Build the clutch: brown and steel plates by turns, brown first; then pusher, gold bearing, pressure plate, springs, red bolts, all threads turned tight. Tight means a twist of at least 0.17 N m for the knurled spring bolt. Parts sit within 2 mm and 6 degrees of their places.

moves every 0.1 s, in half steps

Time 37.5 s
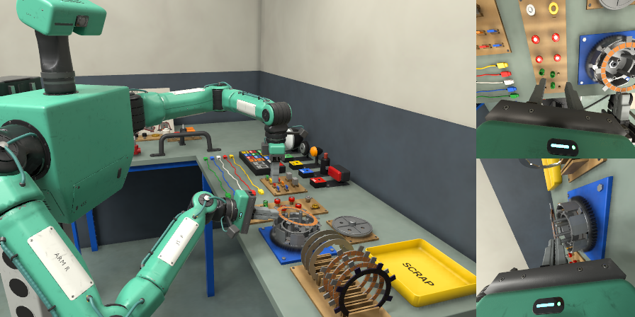C519 R530619482593523527478597494001e439632386 L533610527500600500502500400040e484555606

R498508499
R498518499
R498522499
R498522499500500500511
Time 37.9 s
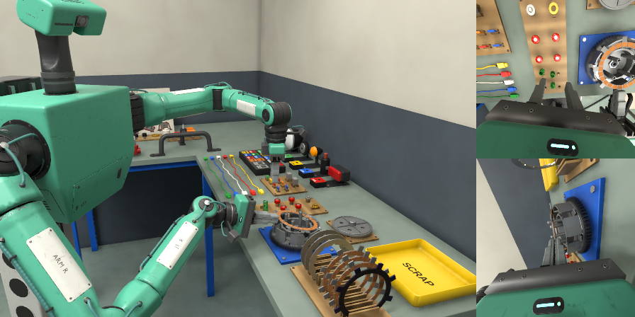C519 R530622482594523527478597494001e437633387 L533610527500600500502500400040e484555606

R497514497
hold
hold
hold
hold
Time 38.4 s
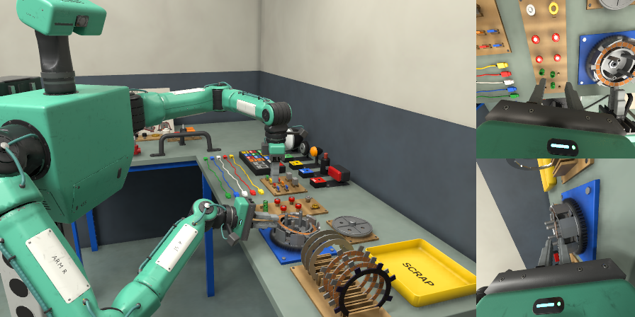C519 R530624482594523527478597494012e436634387 L533610527500600500502500400040e484555606

R488494495
R477492492e496498487
R472490483491496498500
R474486474481492497500
